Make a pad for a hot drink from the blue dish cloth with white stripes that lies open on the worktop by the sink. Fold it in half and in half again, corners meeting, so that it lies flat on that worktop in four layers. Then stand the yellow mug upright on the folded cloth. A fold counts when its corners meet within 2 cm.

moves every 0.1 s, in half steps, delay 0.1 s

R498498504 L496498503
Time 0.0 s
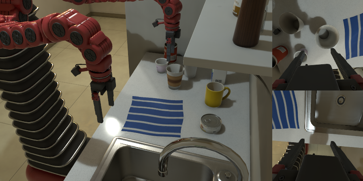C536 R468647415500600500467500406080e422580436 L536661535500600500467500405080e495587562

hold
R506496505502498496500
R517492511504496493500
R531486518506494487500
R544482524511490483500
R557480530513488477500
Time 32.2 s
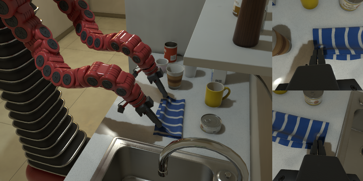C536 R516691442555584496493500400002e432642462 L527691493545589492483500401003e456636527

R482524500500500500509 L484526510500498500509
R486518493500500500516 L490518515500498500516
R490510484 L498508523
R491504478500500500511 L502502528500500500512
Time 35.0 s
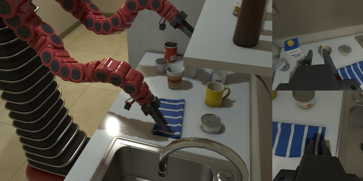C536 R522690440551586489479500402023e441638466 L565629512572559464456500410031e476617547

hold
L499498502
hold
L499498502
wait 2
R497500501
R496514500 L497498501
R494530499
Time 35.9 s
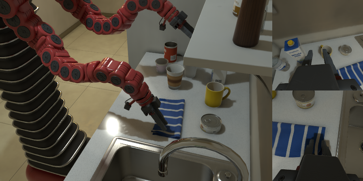C536 R522690440551586489479500402023e441638466 L565629512572559464456500410031e476617547

R494534499
R496528500
R498518499498500499500
R497512501
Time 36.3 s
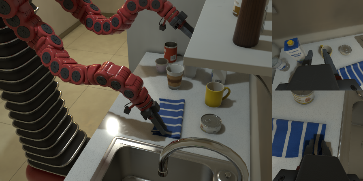C536 R521696440550586490479500402023e440640466 L565629512572559464456500410031e476617547

R497506501
hold
hold
R498504504501500503500
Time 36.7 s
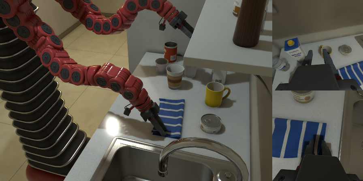C536 R521697440551585489479500402023e440641467 L565629512572559464456500410031e476617547

R497504505503500504494
R498504508
R498504508502500501490
R500504509
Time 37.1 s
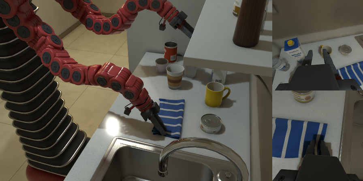C536 R522697440550586489479500402014e441641467 L565629512572559464456500410031e476617547

R500504509502500501495
R500504509
R498504508501500503497 L500498500
R498504508
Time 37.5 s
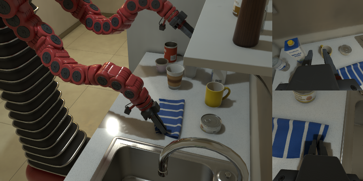C536 R522697441550586489479500402004e441641467 L565629512572559464456500410031e476617547

R498504508
hold
hold
hold
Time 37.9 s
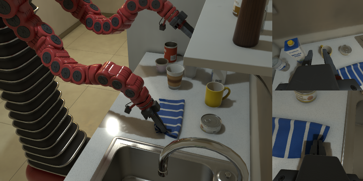C536 R522697442550586489479500402003e441641468 L565629512572559464456500410031e477617547

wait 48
R498500504
R499484502
R499466502
R500450500501500498500
R498448499
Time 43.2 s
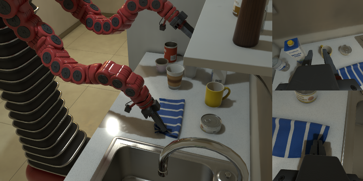C536 R522695443549586489479500402002e441640468 L565629512572559464456500410031e477617547

R496464500
hold
hold
hold
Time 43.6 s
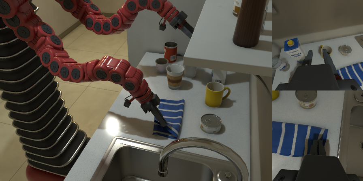C536 R522689442550586490479500402002e441638466 L565629512572559464456500410031e477617547

hold
hold
hold
R500498500
R502498501
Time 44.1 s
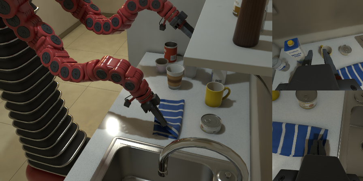C536 R522689442550586490479501402002e441638466 L565629512572559464456500410031e477617547

hold
hold
hold
R496506503496500500500
R496514505491500500500
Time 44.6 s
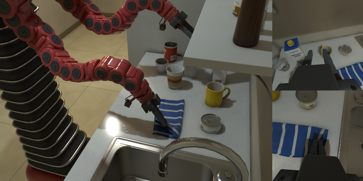C536 R522689442550586490479501402002e441637467 L565629512572559464456500410031e477617547

R496526507486500502500
R497532505483500503500
R499530506485500504500
R498522504488500503500
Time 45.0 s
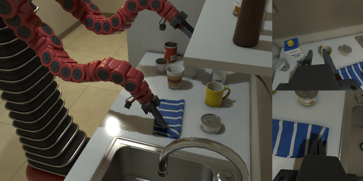C536 R522693443549586484479494402002e441640470 L565629512572559464456500410031e477617547

R499512502491500500500
R498508499496500500510
R497506496 L497498501
R495500491500500500519
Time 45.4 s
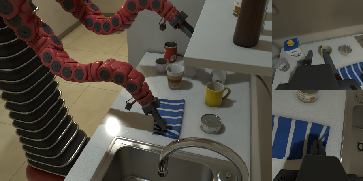C536 R522696443548585479479488403003e441642473 L565629512572559464456500410031e477617547

R493498488
R493498488500500500510
R494496486
R495498488
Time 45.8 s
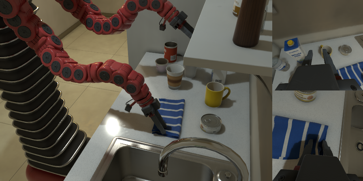C536 R522697441548585479479487403032e441642472 L565629512572559464456500410031e476617547

R495498491
hold
hold
hold
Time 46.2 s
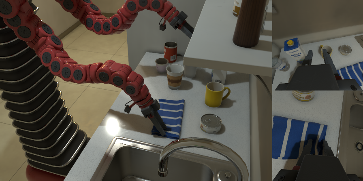C536 R521697440548585479479488403032e441642471 L565629512572559464456500410031e476617547

R501498498508502497500
R501500498517502497500
R499502497522502495500
R500502500522500495500
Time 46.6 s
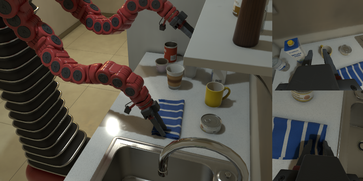C536 R521697440549586484478494403032e441642469 L565629512572559464456500410031e476617547

R500504500
R497504501
R496504503503500499500
hold
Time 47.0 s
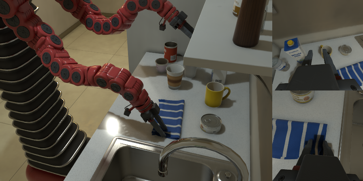C536 R522697439551586490478502402032e441641466 L565629512572559464456500410031e476617547

hold
hold
R497508505
R497512510501498503490
R498512513504498502490
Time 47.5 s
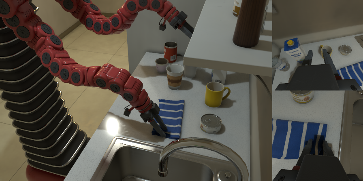C536 R522697439551585490478502402032e440641466 L565629512572559464456500410031e477617547

R499512515504498502490
R498512513504500502496
R498512513504500502490
R500512513506500501500
